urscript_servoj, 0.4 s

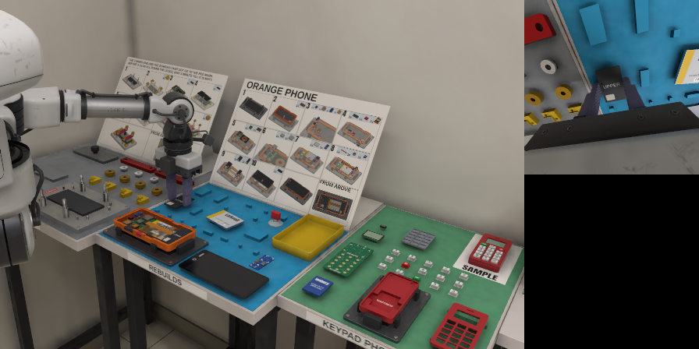R joints -64 101 95 94 -101 -84 -28, 755 161 21, 0 0 -100, -1 -100 0, 39. Torso joints 553. Base. Camera -25 -634 550, 75 53 -39, 59 -81 3
servoj([-1.1219, 1.7608, 1.6646, 1.6442, -1.7577, -1.4672, -0.4964])
rq_move(164)
set_torso([0.553])
set_base([0.000, 0.000, 0.0000])

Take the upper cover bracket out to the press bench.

servoj([-1.1215, 1.7562, 1.6681, 1.6458, -1.7507, -1.4634, -0.4985])
rq_move(129)
